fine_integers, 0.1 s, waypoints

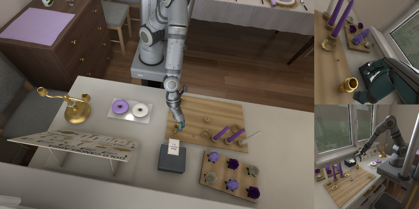R 437 192 898, 0 -1 -100, 87 50 -1, 44, tips 13 11 104, 18 68 106, 3 68 105. Base. Camera 775 109 1597, -52 -3 -86, -15 99 5
43690,19237,89797,-15735,-27181,111,4403,1251,1115,10441,1807,6791,10557,305,6765,10514,0,0,0

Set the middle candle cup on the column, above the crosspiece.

43655,20273,88116,-16096,-27006,102,4459,1267,1100,10442,1803,6798,10555,308,6740,10507,-50,59,7
